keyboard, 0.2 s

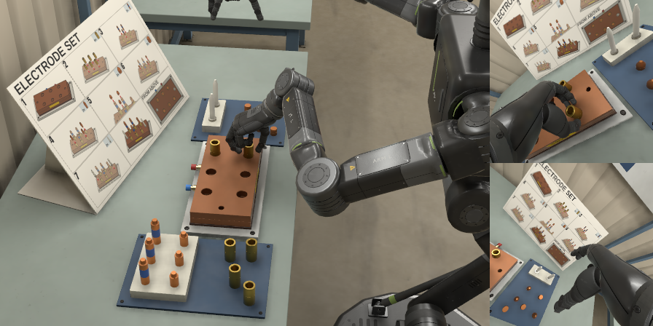R -20 871 1697, 0 100 0, -99 0 10, 96, tips 15 -12 123, 24 105 124, 6 106 125, -10 40 66, -22 39 59. L 12 1121 1477, -1 100 1, 99 1 -10, 32, tips 15 -24 124, 24 -70 125, 6 -71 125, -10 -40 63, -21 -40 56. Base. Camera 1192, 0 62 78, 100 0 0

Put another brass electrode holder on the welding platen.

L> ring 0 0 1 little -1 0 2
